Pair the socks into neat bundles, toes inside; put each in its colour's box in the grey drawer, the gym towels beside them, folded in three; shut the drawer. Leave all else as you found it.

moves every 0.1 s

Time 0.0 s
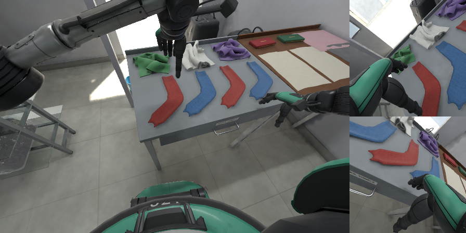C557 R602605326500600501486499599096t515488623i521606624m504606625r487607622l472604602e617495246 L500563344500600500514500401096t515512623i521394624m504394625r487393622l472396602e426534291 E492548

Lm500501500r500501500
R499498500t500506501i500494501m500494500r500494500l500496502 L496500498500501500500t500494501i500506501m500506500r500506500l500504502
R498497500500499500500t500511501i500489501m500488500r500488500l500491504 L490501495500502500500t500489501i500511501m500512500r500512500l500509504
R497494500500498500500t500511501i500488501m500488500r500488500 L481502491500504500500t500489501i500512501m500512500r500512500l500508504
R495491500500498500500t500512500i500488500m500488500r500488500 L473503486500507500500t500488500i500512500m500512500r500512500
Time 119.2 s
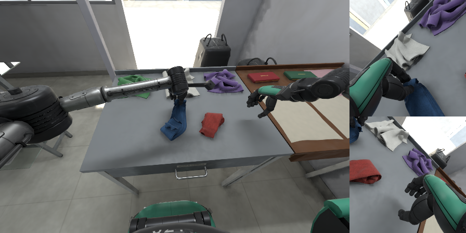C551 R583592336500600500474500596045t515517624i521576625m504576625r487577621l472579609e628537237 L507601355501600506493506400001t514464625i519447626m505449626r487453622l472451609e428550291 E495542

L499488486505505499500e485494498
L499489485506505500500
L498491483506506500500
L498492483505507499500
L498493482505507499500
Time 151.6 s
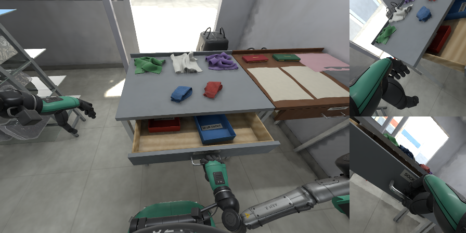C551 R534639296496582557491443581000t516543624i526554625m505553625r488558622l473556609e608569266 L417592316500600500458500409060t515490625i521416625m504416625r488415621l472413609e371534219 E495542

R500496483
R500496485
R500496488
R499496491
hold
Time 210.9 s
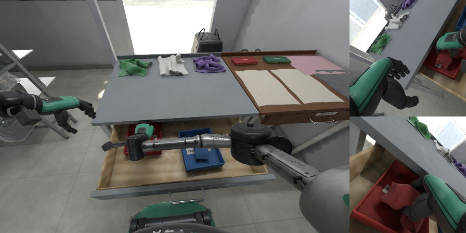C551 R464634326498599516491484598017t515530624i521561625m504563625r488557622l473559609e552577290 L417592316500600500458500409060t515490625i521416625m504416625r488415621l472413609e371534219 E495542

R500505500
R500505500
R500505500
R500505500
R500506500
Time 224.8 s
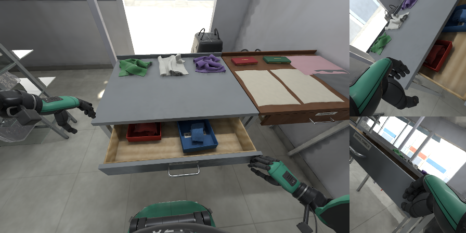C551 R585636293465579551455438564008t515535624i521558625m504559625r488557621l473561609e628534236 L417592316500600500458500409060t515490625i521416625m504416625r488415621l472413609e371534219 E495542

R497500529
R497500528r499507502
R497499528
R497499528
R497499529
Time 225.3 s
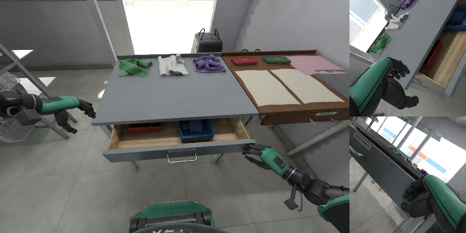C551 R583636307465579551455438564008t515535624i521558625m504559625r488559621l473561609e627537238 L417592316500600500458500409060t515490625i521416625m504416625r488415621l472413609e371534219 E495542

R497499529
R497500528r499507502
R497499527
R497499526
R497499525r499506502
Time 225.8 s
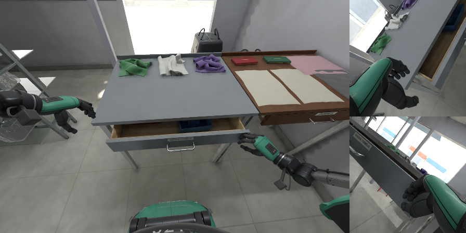C551 R582636320465579551455438564008t515535624i521558625m504559625r487559622l473561609e627541242 L417592316500600500458500409060t515490625i521416625m504416625r488415621l472413609e371534219 E495542

R497500523
R497499520
R498499518
R498499516
R498500514
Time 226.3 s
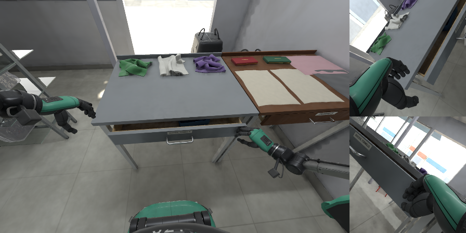C551 R582635329465579551455438564008t515535624i521558625m504559625r487560622l473561609e626545245 L417592316500600500458500409060t515490625i521416625m504416625r488415621l472413609e371534219 E495542

R498500511r499505501
R498499509
R499499508
R499500507r499505501
hold
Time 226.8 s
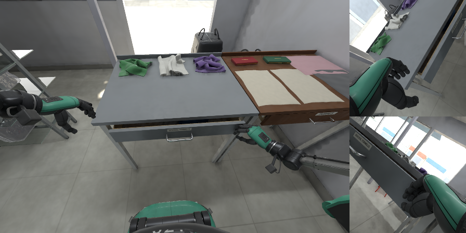C551 R581635332465579551455438564008t515535624i521558625m504559625r487559622l473561609e625546247 L417592316500600500458500409060t515490625i521416625m504416625r488415621l472413609e371534219 E495542

hold
hold
R499497496t500494500i500506500m500505500r500511501l500506500
R499494490499499499500t500489500i500512500m500511500r500512500l499511500
R500488484497499498500t500484500i500516500m500516500r500517500l500514500
R500482481496499498500t500482500i500518500m500517500r501517499l500516500
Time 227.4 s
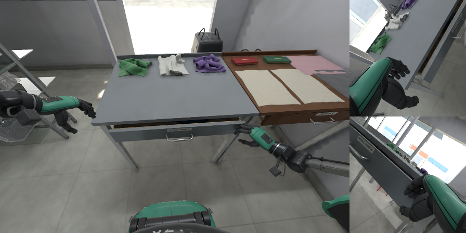C551 R581632327466581549453441566034t515523625i521571625m504572625r487575622l472573610e626542244 L417592316500600500458500409060t515490625i521416625m504416625r488415621l472413609e371534219 E495542

R498473487493497496500t500486500i500514500m500514500r500512499l501512500
R494465495490495493500t500491500l500508500
R492461500489495492500r500501500l500504500
R491460502489496492500e500474484
R490463502489496492500
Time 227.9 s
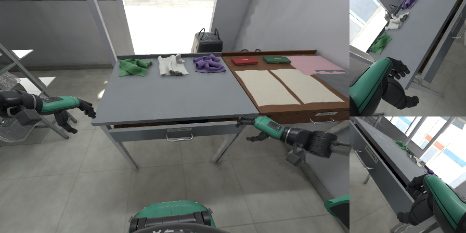C551 R578614325475592531442460571056t515511625i521582625m504583625r487583622l472585610e628528234 L417592316500600500458500409060t515490625i521416625m504416625r488415621l472413609e371534219 E495542

R490466504490496492500r500499500
R488473505491496492500e493465515
R485475509492496492500e489465523
R483476512492496492500e484462530
R478476517491496492500e476457539
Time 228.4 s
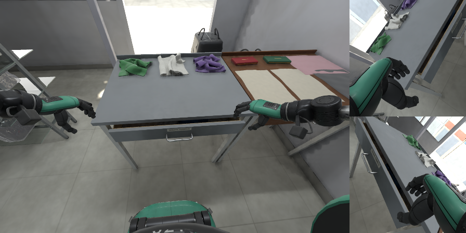C551 R571600328488598514432482571057t515511625i521582625m504583625r487583621l473585610e623508243 L417591316500600500458500409060t515490625i521416625m504416625r488415621l472413609e371534219 E495542

R474476520490496492500
R473481520491496493500
R476485517494496494500
R484490513496498496500
R490493508497499498500
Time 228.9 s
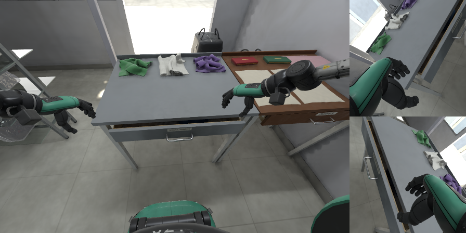C551 R560592336500600500427500568057t515511625i521582625m504583625r487583621l473585610e606490262 L418592316500600500458500409060t515490625i521416625m504416625r488415621l472413609e371534219 E495542

R495496504
hold
hold
hold
B501499500
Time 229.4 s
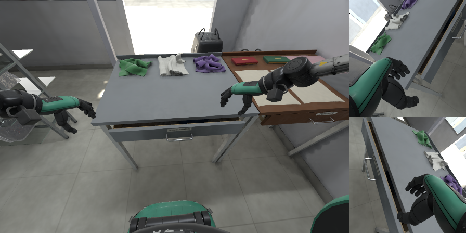C551 R559591337500600500427500568057t515511625i521582625m504583625r487583621l473585610e604490264 L417592316500600500458500409060t515490625i521416625m504416625r488415621l472413609e371534219 E495542

B506498500
B512496500
B519494500
B524492500
B529490499
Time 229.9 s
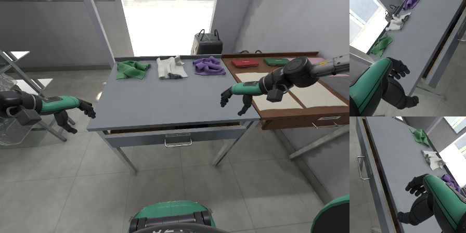C551 R559591337500600500427500568057t515511625i521582625m504583625r487583621l473585610e604490262 L417592316500600500458500409060t515490625i521416625m504416625r488415621l472413609e371534217 E495542

B533488499
B537487500
B540487500
B541487499
B542486499
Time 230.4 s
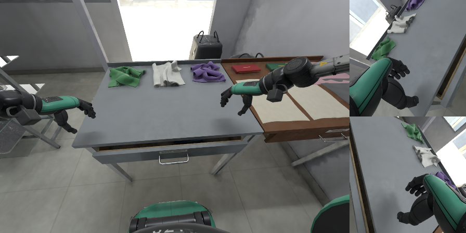C551 R559591337500600500427500568057t515511625i521582625m504583625r487583621l473585610e604490261 L417592315500600500458500409060t515490625i521416625m504416625r488415621l472413609e371534216 E495542

B541486500
B540486500
B537487499
B534489499
B530490500
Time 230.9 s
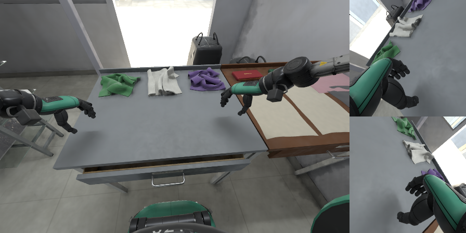C551 R559591337500600500427500568057t515511625i521582625m504583625r487583621l473585610e603489262 L417592315500600500458500409060t515490625i521416625m504416625r488415621l472413609e371534217 E495542

B525492500
B519494500
B513496500
B507497500
hold
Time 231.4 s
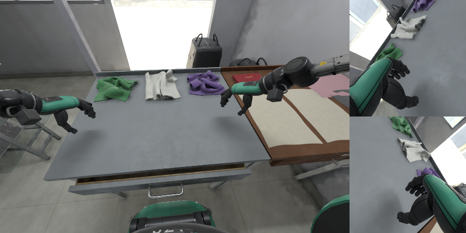C551 R559591337500600500427500568057t515511625i521582625m504583625r487583621l473585610e604489263 L417592315500600499458500409060t515490625i521416625m504416625r488415621l472413609e371534218 E495542

hold
hold
hold
hold
hold
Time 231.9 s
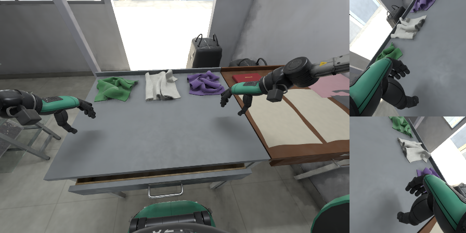C551 R559591337500600500427500568057t515511625i521582625m504583625r487583621l473585610e604490264 L417592316500600500458500409060t515490625i521416625m504416625r488415621l472413609e371534219 E495542

R501498501501501501500
R504495505502504502500
R507490510503508504500
R511486514505511507500
R516482518507515510500
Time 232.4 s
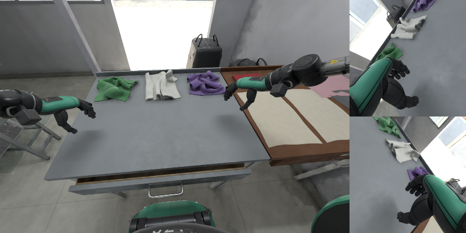C551 R562587342492599506437490577057t515511625i521582625m504583625r487583621l473585610e607491260 L417592316500600500458500409060t515490625i521416625m504416625r488415621l472413609e371534219 E495542

R521479521508519512500
R525477523509522514500
R529476524509525516500
R533477523509527518500
R536480521507529520500
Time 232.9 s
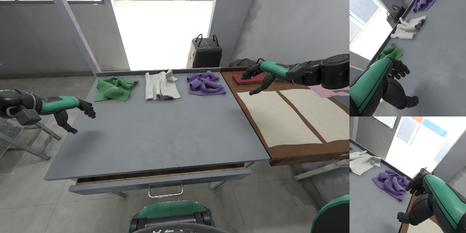C551 R577574355471591531483464592057t515511625i521582625m504583625r487583621l473585610e618500249 L417592316500600500458500409060t515490625i521416625m504416625r488415621l472413609e371534219 E495542

R535486519505530523500e519534481
R532494516502530525500e519542483
R524504513498528527500e516547488
R513511512495525528500e511550497
R497519511491522529500e507552503
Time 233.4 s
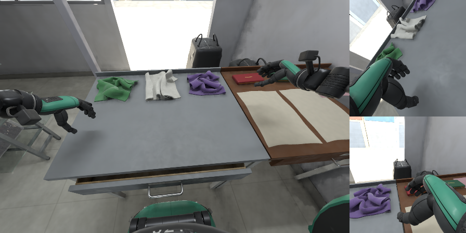C551 R589574364451572549546474585057t515511625i521582625m504583625r487583621l473585610e626521242 L417591316500600500458500409060t515490625i521416625m504416625r488415621l472413609e371534219 E495542

R480525511487517527500
R477532512486509514500e496551519
R484540512485500497500e491548523
R484536512487492486500e486543527
R475526513491485483500e482539529
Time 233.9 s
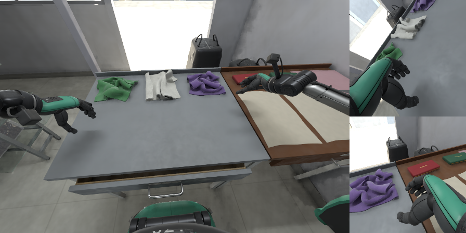C551 R578592369449580533552498585057t515511625i521582625m504583625r487583621l473585610e623548252 L417592316500600500458500409060t515490625i521416625m504416625r488415621l472413609e371534219 E495542

R463515515494480483500e478534533
R454507516496476484500e473529537
R448502515498473484500e470523538
R445498512499472484500e468517537
R444494508500472485500e466512536
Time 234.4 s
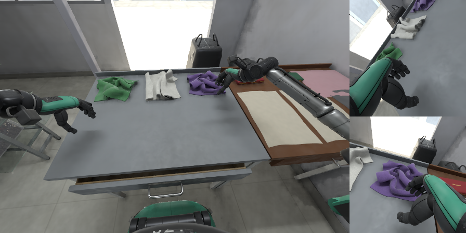C551 R552595376466594507506495600057t515511625i521582625m504583625r487583621l473585610e609562271 L417591316500600500458500409060t515490625i521416625m504416625r488415621l472413609e371534219 E495542

R445489505501471486500e466507533
R447488502501472487500e466502531
R450486500502473488500e468499528
R454485498503474489500e470497524
R460485497503477490500e473496520
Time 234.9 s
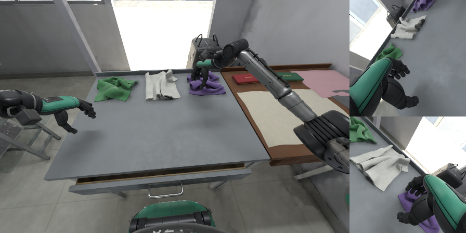C551 R526588376488599498456497590057t515511625i521582625m504583625r487583621l473585610e591563287 L417592316500600500458500409060t515490625i521416625m504416625r488415621l472413609e371534219 E495542

R466485496503480491500e476494517
R472487495502483493500e480494513
R478490496502487495500e484495510
R484493497502491496500
R491496498501494498500
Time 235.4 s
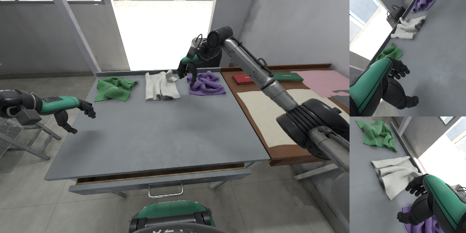C551 R514583374500600500435500576057t515511625i521582625m504583625r487583621l473585610e581560294 L417592316500600500458500409060t515490625i521416625m504416625r488415621l472413609e371534219 E495542

R496497499
hold
hold
R500500500t500502500i500498500m500499500r500498500 L504499505500502500500t500497500i500502500m500502500r500502500l500501500
R499500501i500499500r500496500l500496500 L509500510500504500500t500494500i500505500m500505500r500505500l500505500
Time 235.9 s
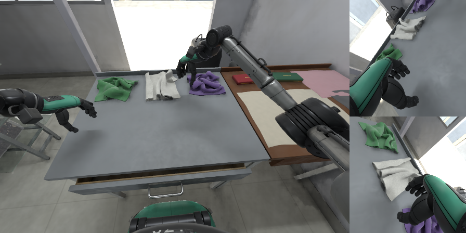C551 R514583374500600500434500575055t515512625i521582625m504582625r487582621l473585610e580560294 L419591317500600500456500410058t515489625i521417625m504417625r488416621l472414609e371534220 E495542

R498500502t500506500i500497500 L514500517500507500500m500505500
R497501503t500503500i500497500m500496500 L519500523500510500500t500499500i500501500m500501500r500504500l500505500
R496502503t500504500m500499500 L523499529500513500500t500494500i500503500m500502500
R496502503t500500499m500498500 L526500532501514500500t500499500i500502500m500502500
R496503503t500503500i500499500 L528500533501515500500t500494499i500504499
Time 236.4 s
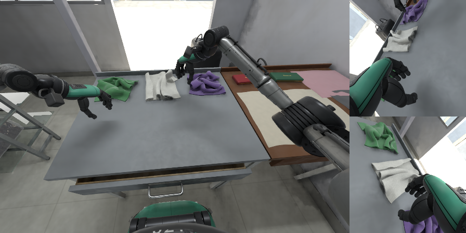C551 R512584376500600500434500575048t515516624i521578625m504580625r487579621l473581610e578560295 L430592331500600499438499421047t515483625i521422625m504421625r488421621l472420609e373533239 E495542

R496504504t500499500m500498500 L528501532501515500500t500501500i500501500
R495505504500501500500m500499500 L527500532501515500500
R494506504 L526501532500516500500e521499543
R495507505 L526502531500516500500
R496508505 L526501530501515500500
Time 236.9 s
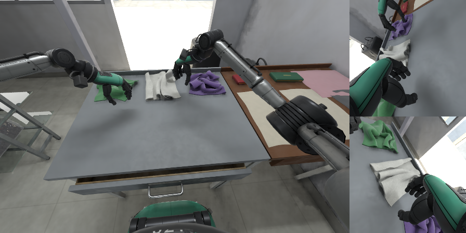C551 R509587378500600500435500576048t515516624i521578625m504579625r487579621l473581610e575560296 L444593348500600499418499443046t515484625i521422625m504422625r488421621l472420609e384532262 E495542

R495509505 L526502529501515500500
R495510504 L525502529501516500500
R495511505 L524503529501516499500
R495512505501501500500 L524504528501516500500
R495514505 L524505528501515500500
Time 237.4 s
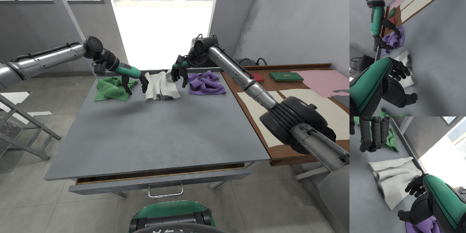C551 R507593381500600500435500576048t515516624i521578625m504579625r487579621l473581610e572561296 L457594364500600500405500470047t515484625i521422625m504422625r488421621l472420609e402537281 E495542

R495517505 L523506527501515500500
R496521504 L520512522500513500500
R497524504 L515517518500510501500
R498520503 L510516514501507501500
R498514502 L506510508501505500500e558502508
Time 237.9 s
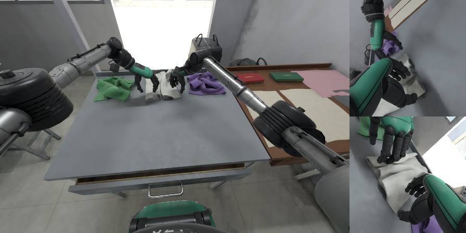C551 R505604383500600500435500576048t515516624i521578625m504579625r487579621l473581610e568564296 L466601374500600500401500489047t515484625i521422625m504422625r488421621l472420609e432542293 E495542

R499507501 L502504503e538499503
Le514498501
L498500500
hold
hold
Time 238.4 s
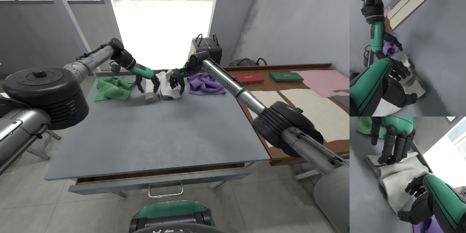C551 R504605384500600500435500576048t515516624i521578625m504579625r487579621l473581610e567565296 L466602374500600500400500490047t515484625i521422625m504422625r488421621l472420609e442542294 E495542

hold
hold
R500500500 L499500500500499500500e486498499
R499501501 L497501500500498500500e479497498
R499502502 L495503500500496500500e477498497
R499503502 L495503500500494500500
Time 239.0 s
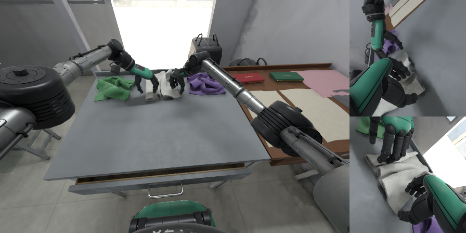C551 R505606384500600500435500576048t515516624i521578625m504579625r487579621l473581610e567565296 L465603374500600500401500486047t515484625i521422625m504422625r488421621l472420609e435541294 E495542

R500504502 L496505499500493500500
R500505501 L497507499500493500500
R500505501 L498508500
R500506500 L499509500501498500500
R500505500 L500509500
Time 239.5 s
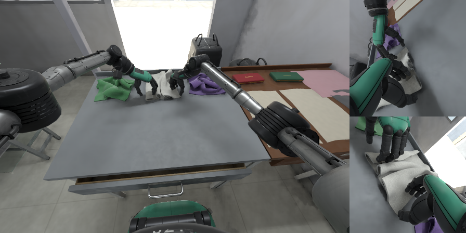C551 R504609385500600500435500576048t515516624i521578625m504579625r487579621l473581610e565565296 L464607374500600500403500478047t515484625i521422625m504422625r488421621l472420609e428542292 E495542

R500505500 L500509499500499500500
R500503500 L501508499
R500503500 L500506500
L500504500
R500501499 L500503500
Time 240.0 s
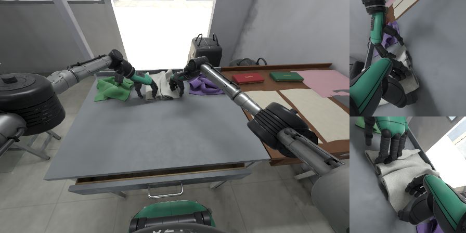C551 R504610385500600500435500576048t515516624i521578625m504579625r487579621l473581610e565566296 L464611374500600500403500477046t515484625i521422625m504422625r488421621l472420609e429544292 E495542

hold
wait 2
R500500500
R500502500
R500502500
R500502500
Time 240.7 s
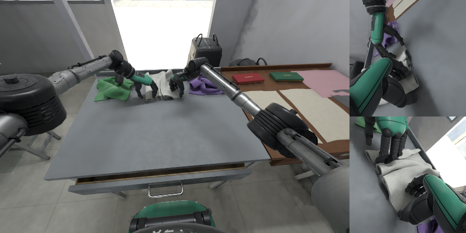C551 R504611385500600500435500576048t515516624i521578625m504579625r487579621l473581610e565566296 L464611374500600500403500477046t515484625i521422625m504422625r488421621l472420609e429545292 E495542

R500503500
R500503499
R500503499i500501500
hold
hold
Rm500500501
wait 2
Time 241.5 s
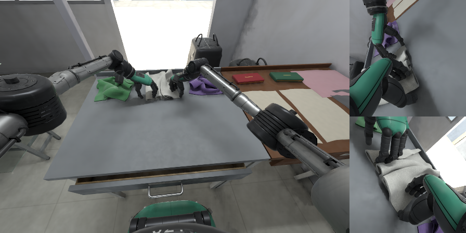C551 R504612385500600501435499576048t515515624i521578625m504578625r487579621l473581610e565566296 L464611374500600500403500477046t515484625i521422625m504422625r488421621l472420609e429545292 E495542

R500503501t500505500i500496500m500495500r500495500l500497500 L500501500t500495500i500505500m500505500r500505500l500504500
R499503502 L500503500
R498503502i500496500m500495500r500495500l500497500 L499503500t500495500i500505500m500505500r500505500l500504500
R498504502t500504500i500496500m500495500r500495500l500497500 Lt500496500i500505500m500505500r500505500l500504500
R498503502t500504500i500496500m500495500r500495500l500497500 L498500500t500496500i500505500m500505500r500505500l500504500
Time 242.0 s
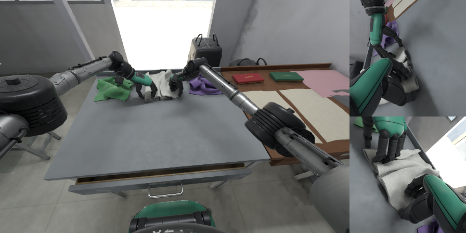C551 R503612386499600501435499576037t515520625i521572625m504572625r487572622l473576610e563566296 L463612374500600500403500477034t515478625i521429625m504429626r488428621l472425609e429545292 E495542

R498503502t500504500i500496500m500495500r500495500l500497500 L497500500t500496500i500505500m500505500r500504500l500505500
R498503503t500505500i500496500m500495500r500495500l500497500 L497500500t500495500i500505500m500506500r500504500l500505500
R498503503t500505500i500496500m500495500r500495500l500496500 L497500499t500495500i500505500m500506500r500504500l500505500
R498503502t500505500i500497501m500496501r500495500 Lt500495500i500505500m500506500r500504500l500505500
R498503502t500505500i500497501m500496501r500495500l500496500 L497501500t499495500i500505500m500506500r500504500l500506500
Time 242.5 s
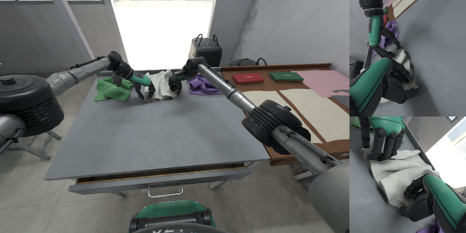C551 R502612388500600501435499576025t515525625i521565625m504565625r487564622l473572610e561565297 L462612374500600500403500477019t515471625i521437625m504437626r488434621l472433609e428545292 E495542

R498504503t500506499i500496500m500495500r500495500l500495500 L498501500t499495500i500505500m500506500r500504500l500506500
R498504503t500506500i500495500m500495500r500495500 L498500500t500494500i500505500m500506500r500504500l500506500
Rt500505500i500496500m500495500r500495500l500495500 L497500500t500494500i500506500m500507500r500504500l500506500
Rt500504500i500497500m500495500r500495500l500494500 Lt501493499i500506499m500507499r500504500l501506500
Rt500505500i500496500m500495500r500495500l500494500 L499501500t500493499i500507499m500507499r500504500l501506500
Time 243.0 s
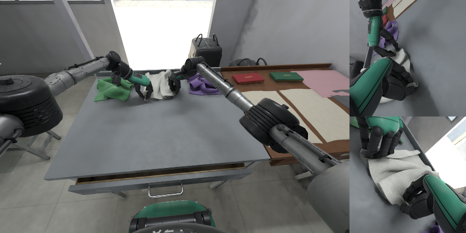C551 R501612389500600501435499576012t515532625i521559625m504557625r487557622l473563610e559564298 L461612374500600500403500477005t515465625i521444626m504445626r488441621l472442610e427545292 E495542

Rt500506500i500496500m500495500r500495500l500494500 Lt500493499i500506499m500507499r500504500l500506500
Rt500506500i500496500m500495500r500495500l500494500 Li500505500m500506499r500505500l500506500
Rt500506500i500496500m500495500r500495500l500494500 Lt501498499i500506499m500507499r500505500l500506500
Rt500507499i500495500m500495500r500495500l500494499 Li500506499r500505500
Rt500508499i500495500m500494500r500496500l500494499 L500501500t501491498i500504499m501503499r500507500
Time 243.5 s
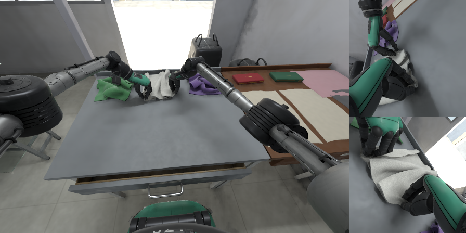C551 R501611389500600501435499576003t515536626i521554626m504552626r487549622l473554609e559564298 L461612374500600500403500477002t514466625i521449626m503451626r488448622l472451610e427545292 E495542

Rt500504499i500494499m500498499l500494500 Lt502481495i499506497m501504497r500506500
Ri500493499 Lt503473491i499510495m501506496
Rt501512497i500495498m500496498 Lt503472489i499512495m501508496
Rt502520494i499491497m500493498 Lt503472489
Rt503528490i499489495m501491497
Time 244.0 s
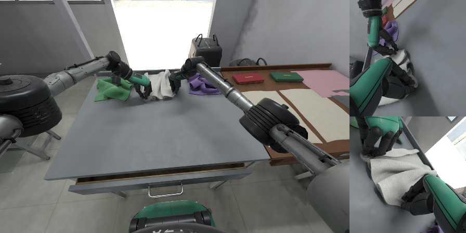C551 R501611389500600501435499576001t515535626i521551626m503550626r487547622l473549610e559564298 L461612374500600500403500477000t514464625i522451625m504450626r488453622l472451610e427545292 E495542

Rt503530489i499488495m501491496 Lt503472489
Ri499487494
hold
R501503499 L500499500
R501500499 L500497499m501508496
R501495498 L499493499i497511495m501509496
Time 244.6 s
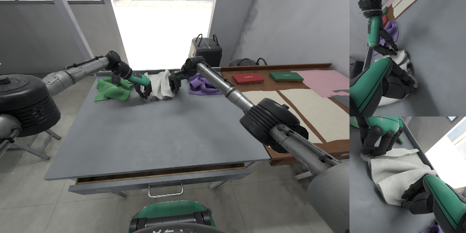C551 R501611388500600501435499576000t515537626i522553626m503551627r487547622l473549610e559564297 L461611373500600500403500477000t514464625i522451625m504450626r488453622l472451610e426544291 E495542

R501489497 L499489498t503472489
R501484497 L499484496
R502481496 L499482495
R503481495 L498481494
R503481495 L498481494e486485496
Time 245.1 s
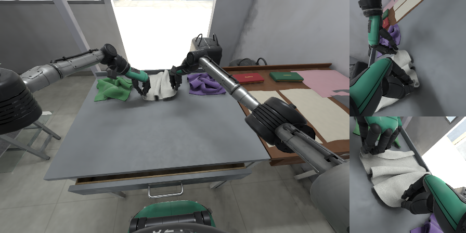C551 R502603386500600501435499576000t515537626i523553626m503551627r487547622l473549610e563563297 L460604371500600500403500477000t513463625i519449626m504450627r488453622l472451610e419540290 E495542

R504481495 L497481493
R505481494 L497482493
R505482494 L496483493
R504485494 L496485493
R503489495 L497488495
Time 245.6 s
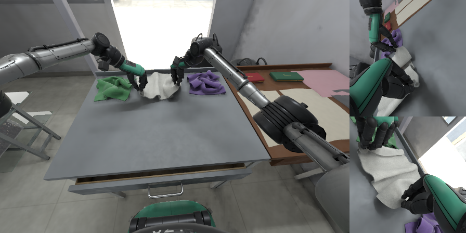C551 R504594383500600501435499576000t515537626i523553626m503551627r487547622l473549610e568562297 L458594368500600500403500477000t513463625i519449626m504450627r488453622l472451610e411533287 E495542

R503493497 L498493496
R502496498 L499496498
hold
hold
hold
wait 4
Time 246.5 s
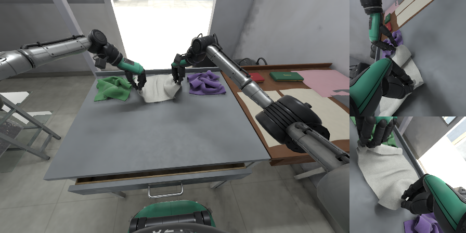C551 R505592382500600500435500576000t515537626i523553626m503551627r487547622l473549610e569561297 L458592367500600500403500477000t513463625i519449626m504450627r488453622l472451610e410532286 E495542

R501496498 L499496498
R503492495 L498492496
R505487493499499499500 L497486494500499500500
R507483490 L497483492
R508478489500498500500 L496479491500499500500
